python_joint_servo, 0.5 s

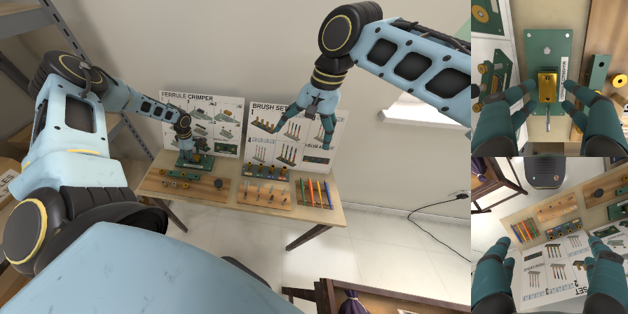R joints 109 2 -92 65 108 -97 -26, 488 46 368, 0 0 -100, 0 100 0, 112, tips 19 -66 131, 19 66 131, -19 66 131, -19 -66 131. L joints -59 121 11 88 116 -41 28, 427 470 67, 0 0 -100, -93 -36 0, 40, tips 19 28 131, 19 -28 131, -19 -28 131, -19 28 131. Torso joints 767. Base. Camera 120 41 661, 53 32 -78, 51 -86 0
right.servo_j([1.905, 0.028, -1.599, 1.137, 1.882, -1.693, -0.447])
right.gripper.move(0.112)
right.move_thumb(0.019, -0.066, 0.131)
right.move_index(0.019, 0.066, 0.131)
right.move_middle(-0.019, 0.066, 0.131)
right.move_ring(-0.019, -0.066, 0.131)
left.servo_j([-1.027, 2.119, 0.195, 1.543, 2.017, -0.723, 0.491])
left.gripper.move(0.040)
left.move_thumb(0.019, 0.028, 0.131)
left.move_index(0.019, -0.028, 0.131)
left.move_middle(-0.019, -0.028, 0.131)
left.move_ring(-0.019, 0.028, 0.131)
torso.move(0.767)
base.move(0.000, 0.000, 0.000)

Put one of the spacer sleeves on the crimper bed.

right.servo_j([1.905, 0.027, -1.599, 1.133, 1.882, -1.694, -0.450])
left.servo_j([-0.344, 2.048, -0.588, 1.908, 1.874, -0.562, 0.475])
left.move_middle(-0.019, -0.029, 0.131)
